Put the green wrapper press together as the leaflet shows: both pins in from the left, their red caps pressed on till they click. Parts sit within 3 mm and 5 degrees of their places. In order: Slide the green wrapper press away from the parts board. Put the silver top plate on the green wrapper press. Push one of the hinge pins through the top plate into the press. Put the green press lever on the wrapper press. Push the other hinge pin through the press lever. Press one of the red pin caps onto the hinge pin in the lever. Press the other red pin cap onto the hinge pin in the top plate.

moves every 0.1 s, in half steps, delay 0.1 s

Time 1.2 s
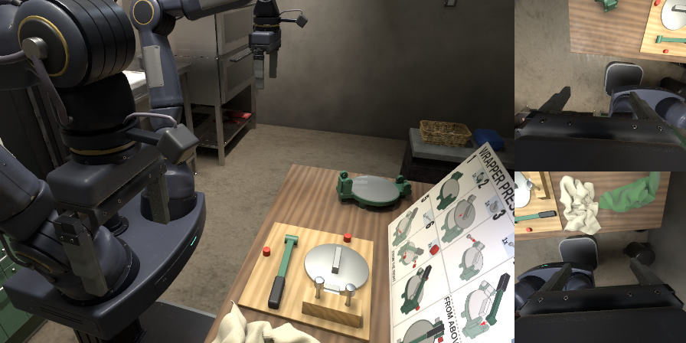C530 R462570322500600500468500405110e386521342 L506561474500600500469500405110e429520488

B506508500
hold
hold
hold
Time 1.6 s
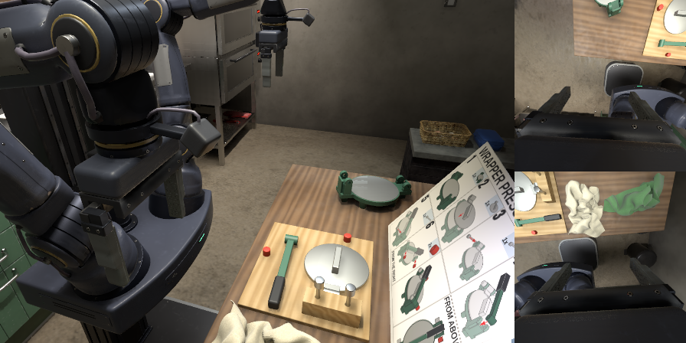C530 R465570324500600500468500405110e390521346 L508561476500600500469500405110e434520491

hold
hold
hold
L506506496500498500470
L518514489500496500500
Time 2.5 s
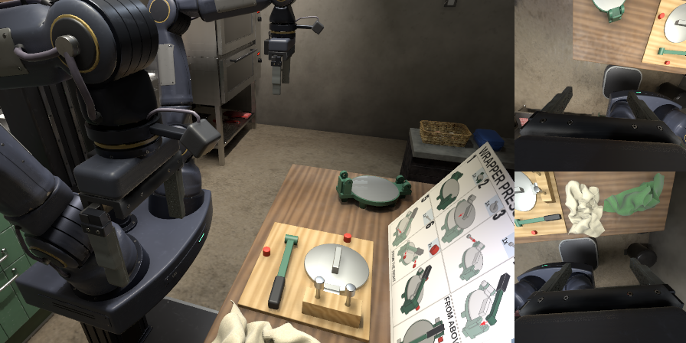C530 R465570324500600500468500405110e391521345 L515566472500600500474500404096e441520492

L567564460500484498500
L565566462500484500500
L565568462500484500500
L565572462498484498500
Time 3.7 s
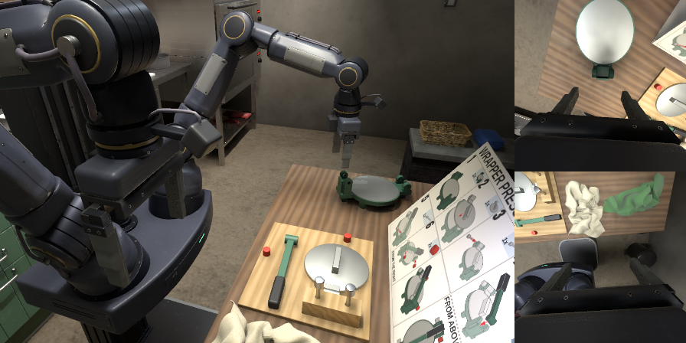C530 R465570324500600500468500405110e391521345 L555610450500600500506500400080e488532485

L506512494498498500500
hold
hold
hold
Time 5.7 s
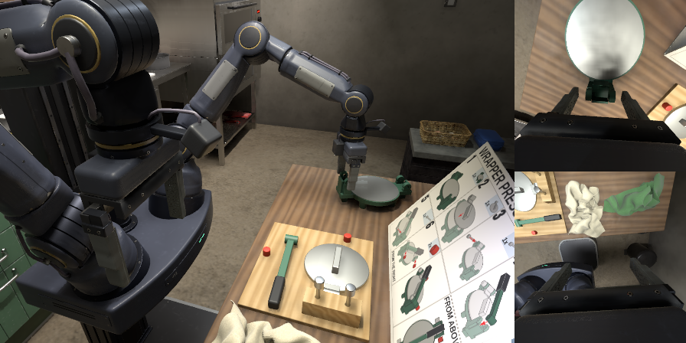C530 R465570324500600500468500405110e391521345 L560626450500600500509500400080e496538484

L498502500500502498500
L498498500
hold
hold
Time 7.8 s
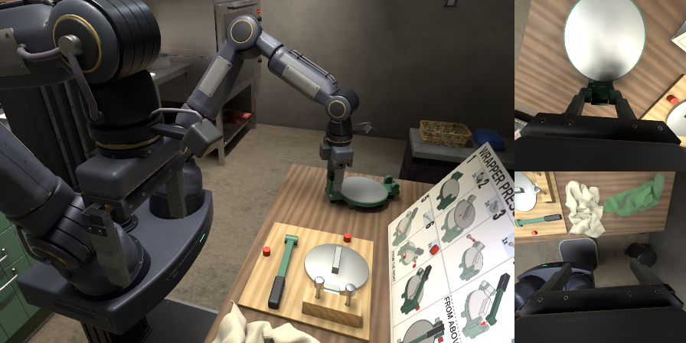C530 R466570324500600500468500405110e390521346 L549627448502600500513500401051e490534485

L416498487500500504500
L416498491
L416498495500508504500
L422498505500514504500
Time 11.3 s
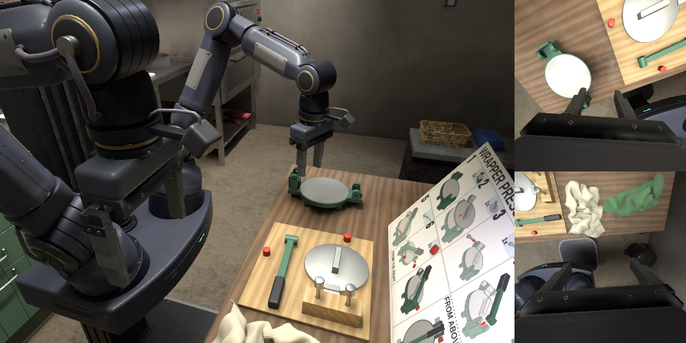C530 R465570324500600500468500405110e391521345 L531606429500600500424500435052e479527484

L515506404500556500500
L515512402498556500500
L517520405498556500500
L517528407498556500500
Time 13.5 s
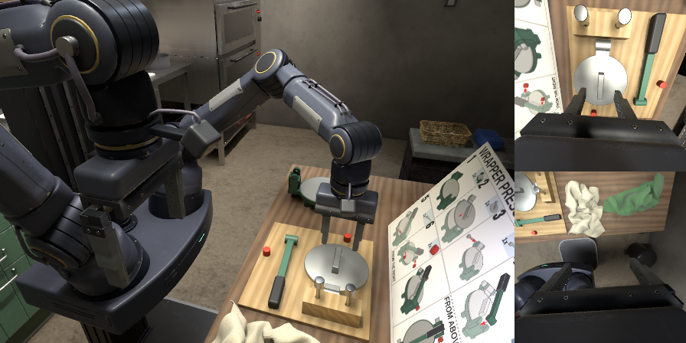C530 R465570324500600500468500405110e390521345 L540621380500600500406500534052e509550451

L498518504500498500500
L500532504
L500542504500498500500
L500546502500498500500e514522498
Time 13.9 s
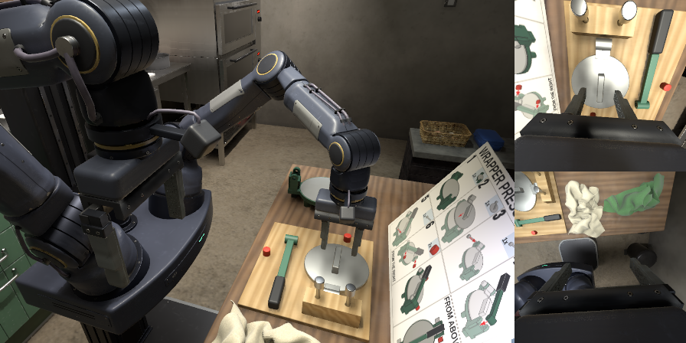C530 R465570324500600500468500405110e390521345 L540626380500600500406500533052e510551451

L498542502e514522498
L498528502
L498518502
hold
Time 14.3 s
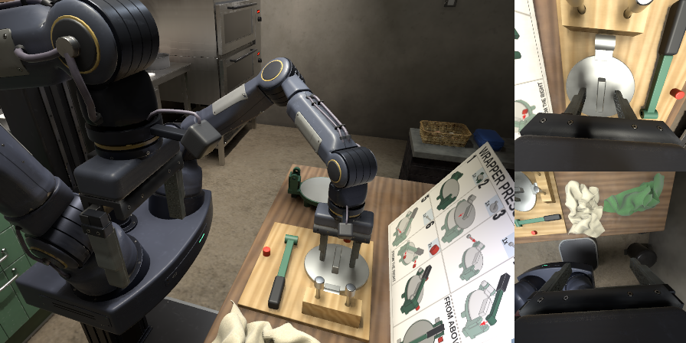C530 R465570324500600500468500405110e390521345 L540634380500600500405500532052e512555451

hold
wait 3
L500500502500500500460
L500500502500500500460
L498500502500500500460
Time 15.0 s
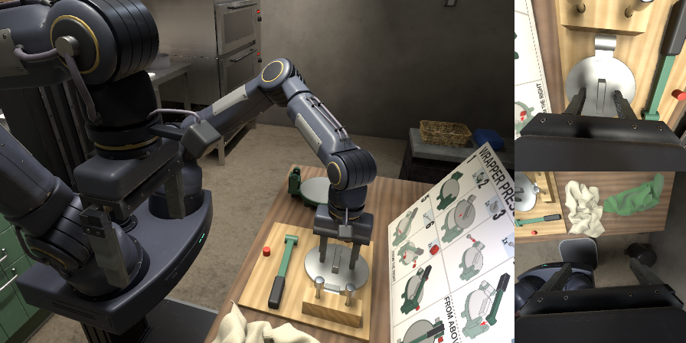C530 R465570324500600500468500405110e390521345 L540635380500600500405500532052e512555451

L498498502
L498498502500500500462
hold
hold
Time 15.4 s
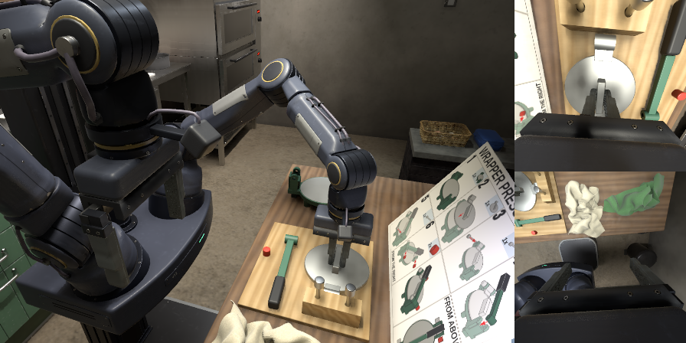C530 R465570324500600500468500405110e390521345 L540635380500600500405500532014e512555451

hold
L500492502
L500482502
L500466508500492498500
L497452518500482496500
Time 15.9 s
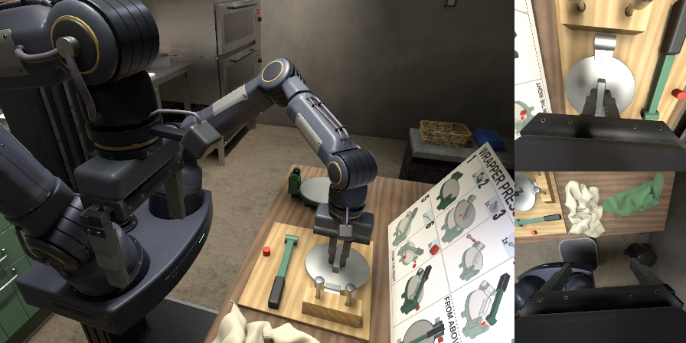C530 R465570324500600500468500405110e390521345 L540634381500600500405500532014e512555451

L499446534502468496500
L500450548502456496500
L500458558502448494500
L500464564502442494500
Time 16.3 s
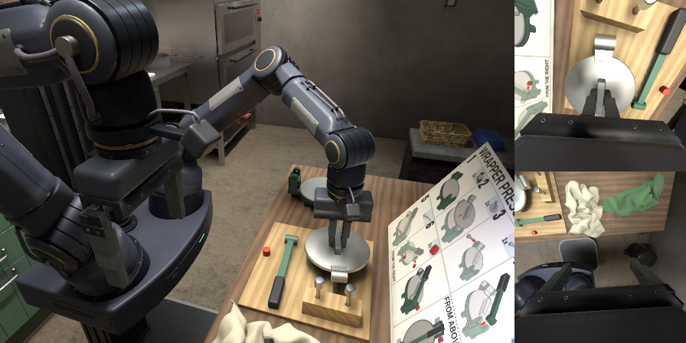C530 R465570324500600500468500405110e390521345 L540625387502600502401502512014e508548455

L498470564504442494500
L500472566504440494500
L498474566504442494500
L500474568504442494500e473476535
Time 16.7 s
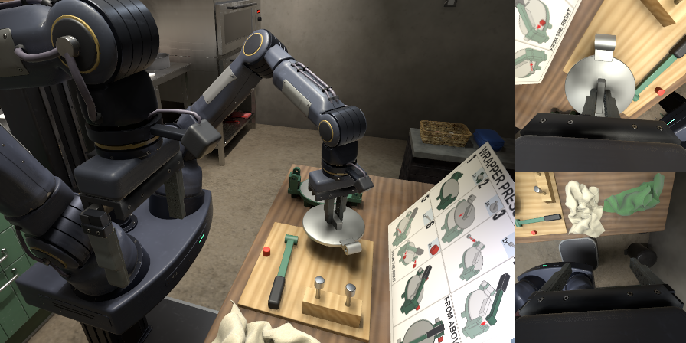C530 R465570324500600500468500405110e390521345 L540619400505600506405507469014e501539463

L498478568502442494500
L500480570502440494500
L498484568504442494500
L498486568504442494500
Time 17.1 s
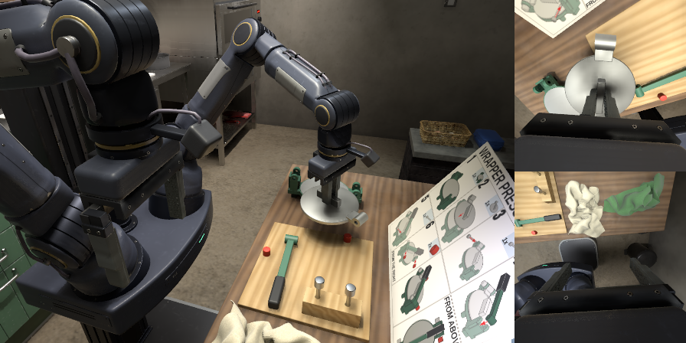C530 R465570324500600500468500405110e391521345 L541615414506599510427511433014e494534470

L498490568504444492500
L498492564504448494500
L498494552502458496500
L499494536502470496500
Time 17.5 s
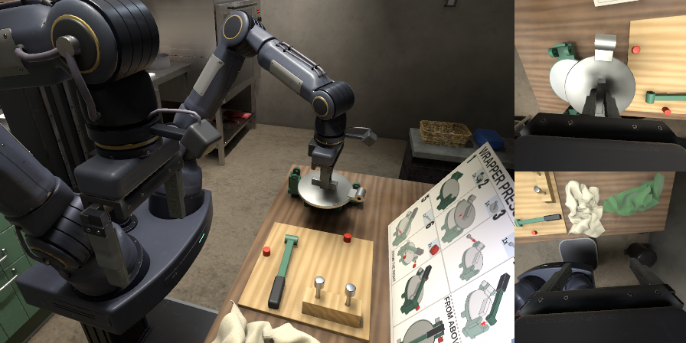C530 R465570324500600500468500405110e391521345 L540614428505599515461516410014e488530475

L497496520502484498500
hold
L498496502500498500500
hold
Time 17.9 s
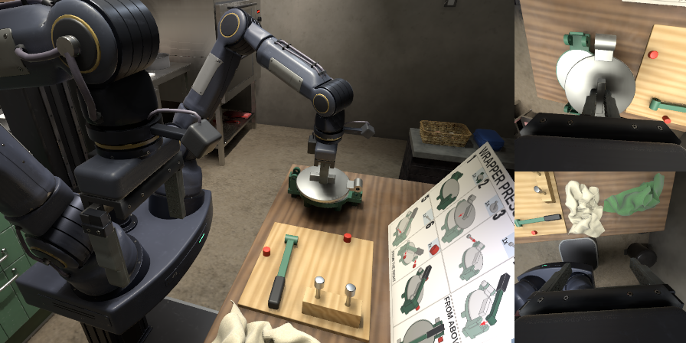C530 R465570324500600500468500405110e391521345 L540614433504598517474517405014e487529476

L498496502500500498500
hold
hold
hold
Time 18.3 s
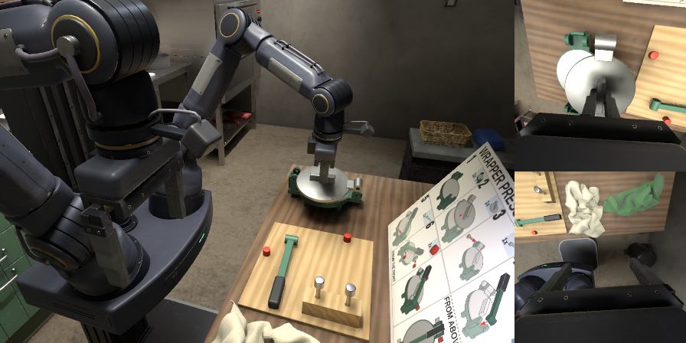C530 R465570324500600500468500405110e391521345 L540614433505598517475517405014e486529476

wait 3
L502496512
L507498526
L512502544
L516506557
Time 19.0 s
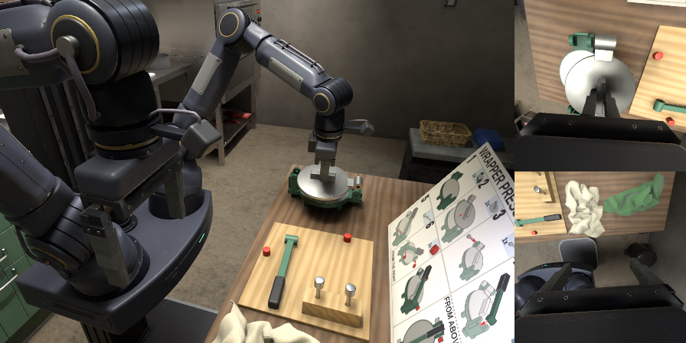C530 R465570324500600500468500405110e391521345 L541614437504598517475517405014e486529477

L516512557
L512520550
L509526540
L505526530
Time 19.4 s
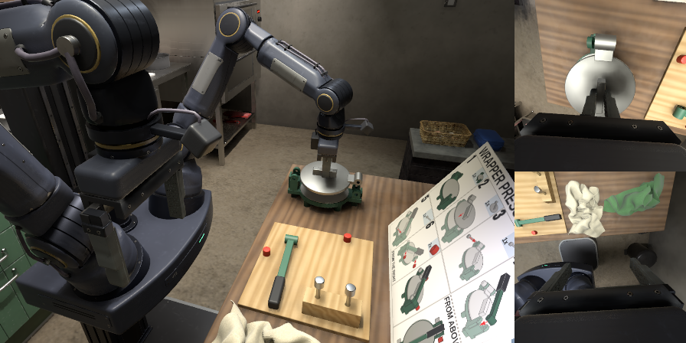C530 R465570324500600500468500405110e391521345 L545618448504598517475517405014e485529481

L503518516
L500510506
L498504502
L498502500
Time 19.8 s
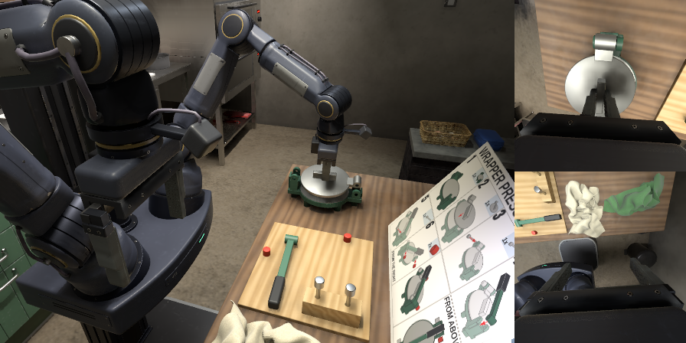C530 R465570324500600500468500405110e391521345 L546623451505598517475517405014e486530482

L498500496
L496498494
L496498494
hold
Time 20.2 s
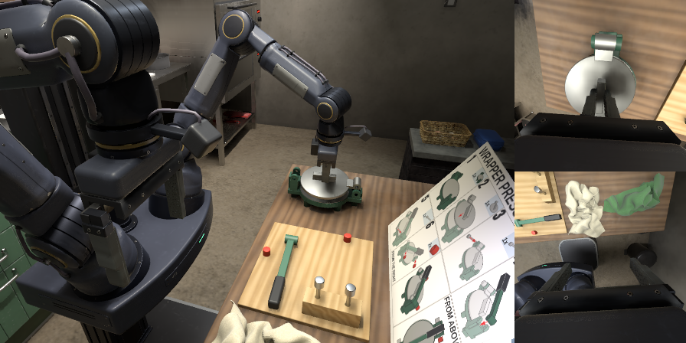C530 R465570324500600500468500405110e391521345 L545624450505598517475518405014e486530482

L498502500496500502500
L498504500490500502500
L498508502484500503500
L498510502482500505500
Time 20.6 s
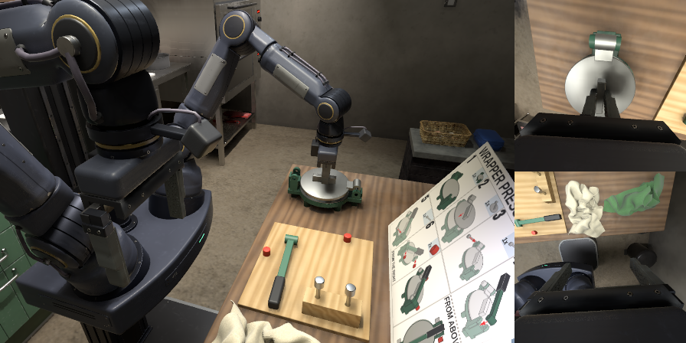C530 R465570324500600500468500405110e391521345 L545625450503599512475513404014e487531483

L500510502484500505500
L500510502486500504500
L498506502
L496504502
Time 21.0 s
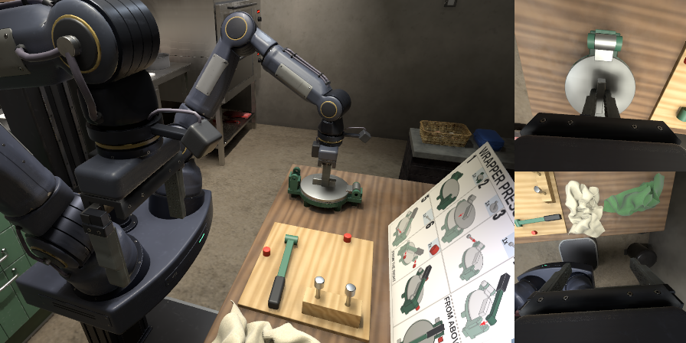C530 R465570324500600500468500405110e391521345 L546628451500600501474501403014e487532486

hold
hold
L498496502500500500500
hold
hold
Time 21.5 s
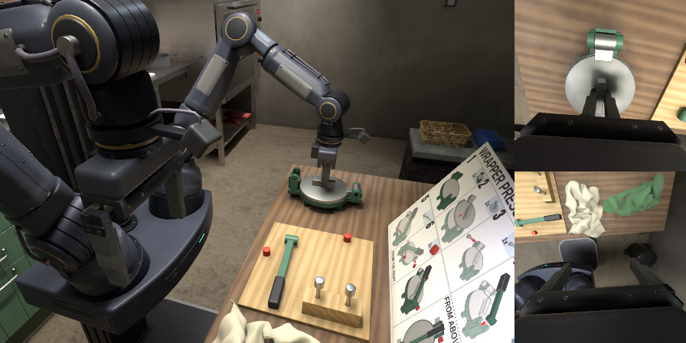C530 R465570324500600500468500405110e391521345 L545629451500600500474500403014e487532486

hold
L498500500500500500522
hold
hold
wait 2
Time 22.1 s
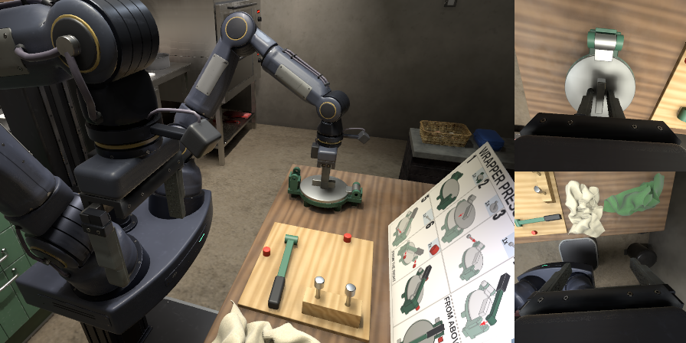C530 R465570324500600500468500405110e391521345 L545629451500600500474500403032e487532486

hold
L498492502
L498482502
L498466496498502498500
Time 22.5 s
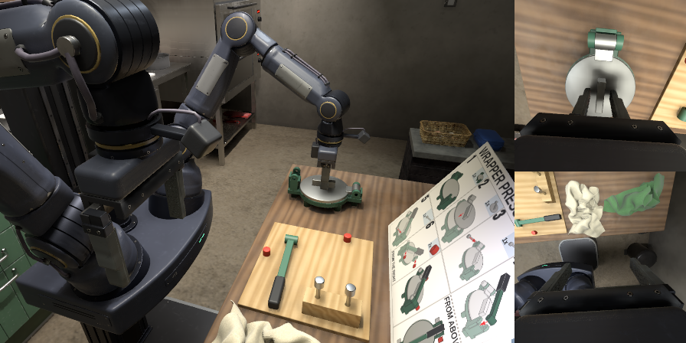C530 R465570324500600500468500405110e391521345 L545628451500600500474500403036e487532486

L497450484496506496500
L489444464490512492510
L484450435485522485500
L479464413479530481500
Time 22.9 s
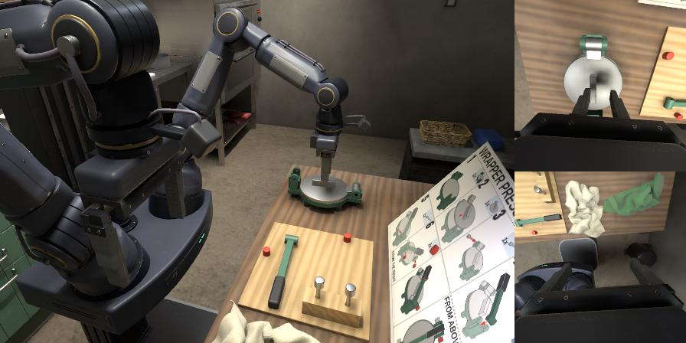C530 R465570324500600500468500405110e391521345 L544618445504600495468497405036e482529487

L476474395475536477500e478490507
L472480385471538473500e484494507
L470484383471538473500
L468488381471540473500
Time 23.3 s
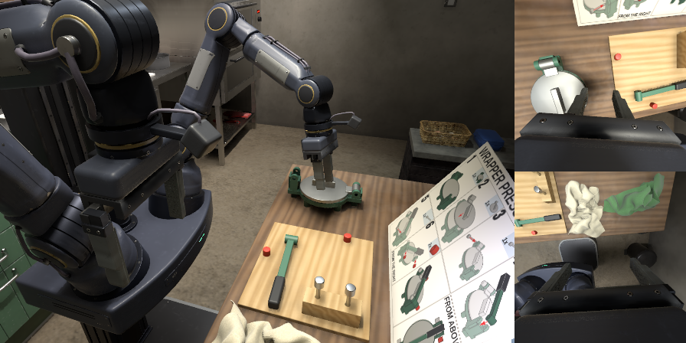C530 R465570324500600500468500405110e391521345 L539613423517595475444488418046e477527488

L468490381471540473500
L466492381469540473500
L466494383469540473500
L466496381469540473500
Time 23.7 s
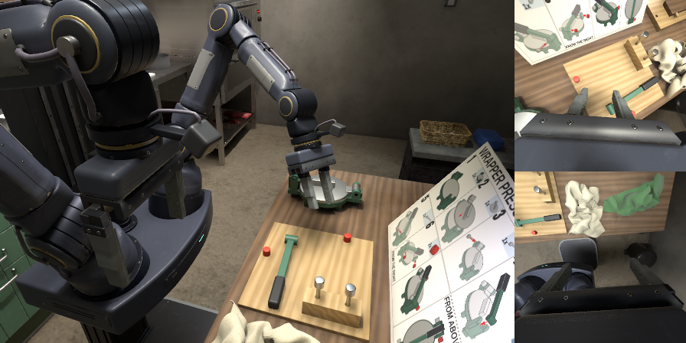C530 R465570324500600500468500405110e391521345 L533612399524583450421487440046e479528486

L466500381469540473500
L466502387471538475500
L466506395473536475500
L473504417477530479500
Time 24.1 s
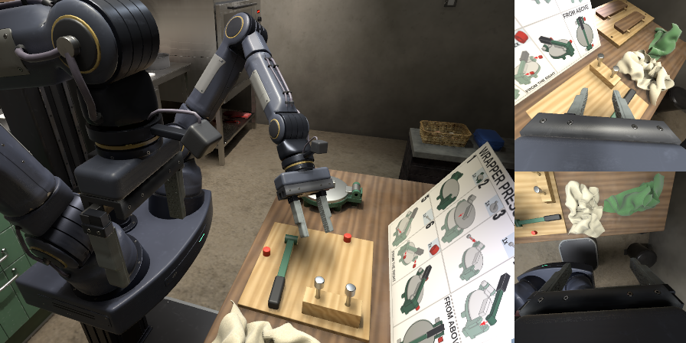C530 R465570324500600500468500405110e391521345 L526612374521567428406494467046e490533481

L480504443485520485500
L489502470490512492500
hold
L498500498
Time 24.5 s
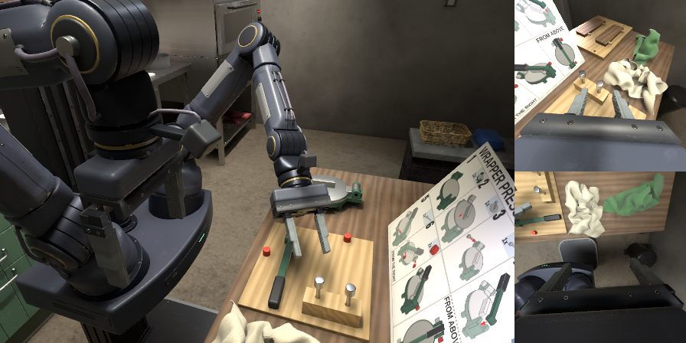C530 R465570324500600500468500405110e391521345 L523613363516557420402500480046e498538476

hold
hold
L500500502
hold
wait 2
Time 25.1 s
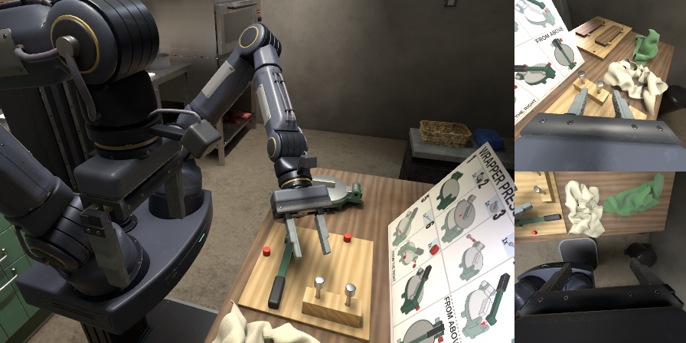C530 R465570324500600500468500405110e391521345 L523613363516557420402500480046e499539476

L500504494
L502510486
L505518476
L507522466
L507524464
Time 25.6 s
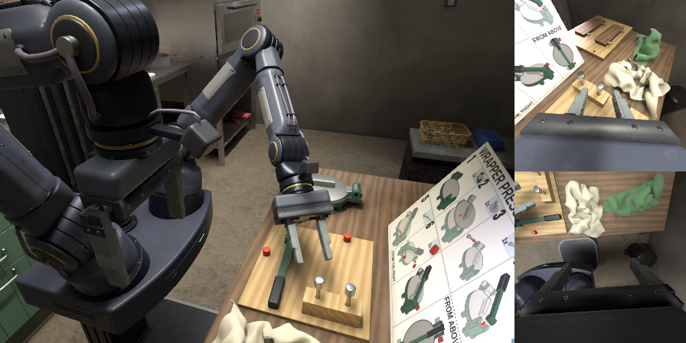C530 R465570324500600500468500405110e391521345 L524615360516557420402500480046e500539472

L507522468
L505516478
L500508486
L500502494
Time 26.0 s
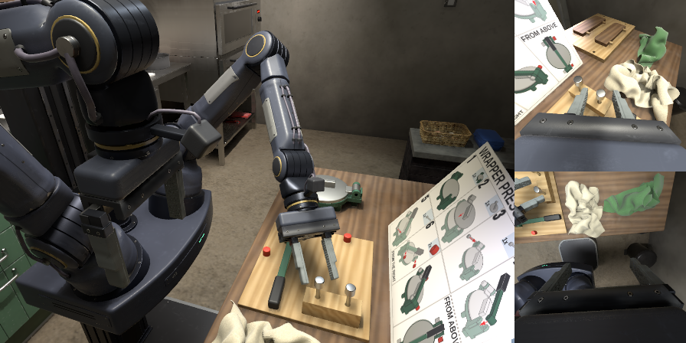C530 R465570324500600500468500405110e391521345 L526620353516557420402500480046e503542464

hold
hold
L498500502
hold
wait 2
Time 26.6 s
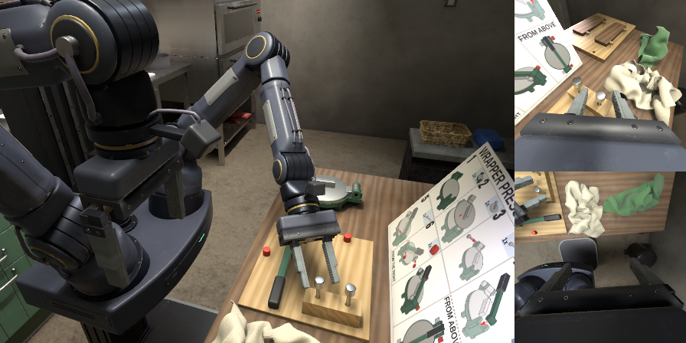C530 R465570324500600500468500405110e391521345 L526621353516557420402500480046e503542462

L498498502500500500460
L498498502500500500460
L500498502500500500460
hold
L498498500500500500464
hold
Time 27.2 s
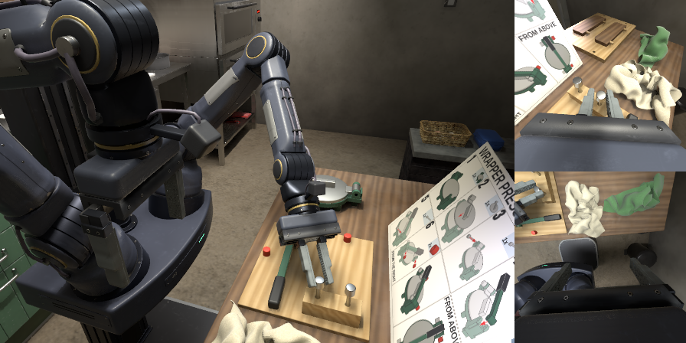C530 R465570324500600500468500405110e391521345 L526621353516557420402500480018e503542463

L498498502
hold
L500492502
L498480502
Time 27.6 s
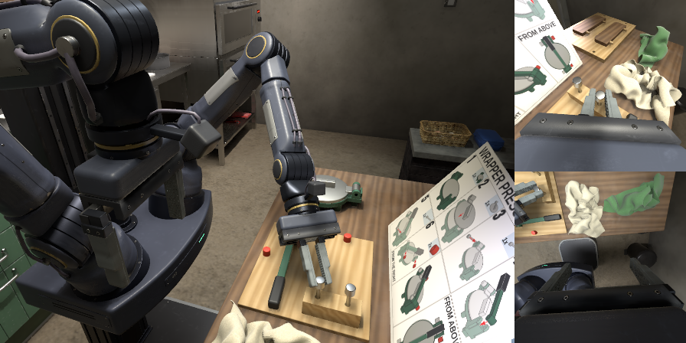C530 R465570324500600500468500405110e391521345 L526621353516557420402500480017e503542462

L498460502
L498438502
L502424506498498502500
L507416516498492508500
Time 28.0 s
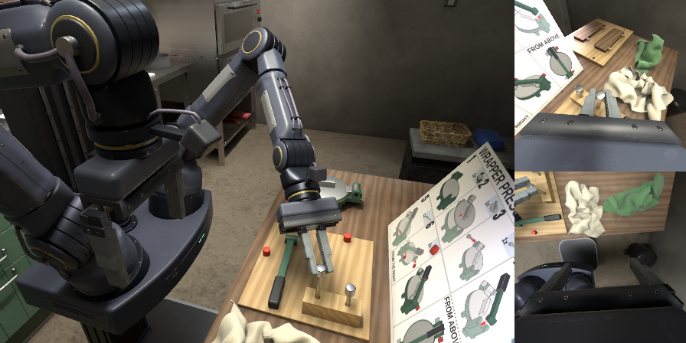C530 R465570324500600500468500405110e391521345 L526611353516557420402500480017e501540466

L515422535497484518500
L522434557499476526500
L533452581497466534500
L539470595497462540500
